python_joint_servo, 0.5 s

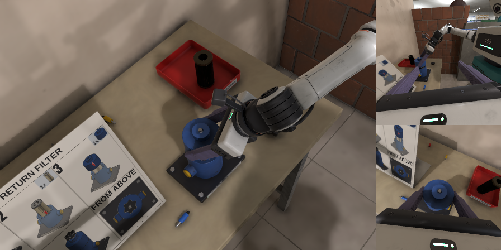R joints 109 41 -105 111 -114 63 67, 582 -130 992, 63 13 -77, 20 -98 0, 88. L joints 47 52 -20 91 -44 87 -51, 445 182 1128, -7 -98 -20, -99 5 11, 128. Torso joints 326. Camera 305 171 1695, 38 -38 -84, -81 -57 -12
right.servo_j([1.897, 0.715, -1.835, 1.932, -1.995, 1.097, 1.167])
right.gripper.move(0.088)
left.servo_j([0.829, 0.911, -0.342, 1.581, -0.762, 1.527, -0.887])
left.gripper.move(0.128)
torso.move(0.326)

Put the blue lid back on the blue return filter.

right.servo_j([1.875, 0.715, -1.842, 1.937, -2.027, 1.087, 1.184])
right.gripper.move(0.078)
left.servo_j([0.827, 0.912, -0.341, 1.583, -0.761, 1.526, -0.887])
